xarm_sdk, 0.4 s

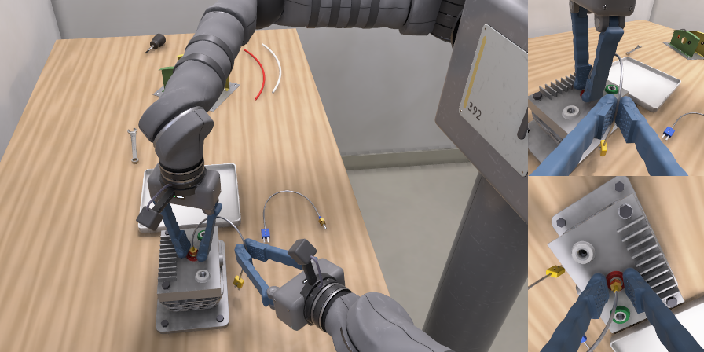R 581 -43 90, 0 0 -100, 88 -48 0, 18. L 503 19 126, 43 -87 -24, -90 -44 -1, 0. Camera 610 531 731, -19 -73 -65, -97 26 0
right.set_servo_cartesian([581.1, -43.0, 89.9, 179.8, 0.0, 61.5])
right.set_gripper_position(120)
left.set_servo_cartesian([503.3, 18.8, 126.3, -178.5, -76.0, -65.3])
left.set_gripper_position(3)

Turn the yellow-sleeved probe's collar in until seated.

right.set_servo_cartesian([582.0, -43.1, 89.8, 179.8, 0.0, 61.5])
right.set_gripper_position(0)
left.set_servo_cartesian([503.3, 18.9, 126.2, -178.5, -76.0, -65.2])
left.set_gripper_position(0)
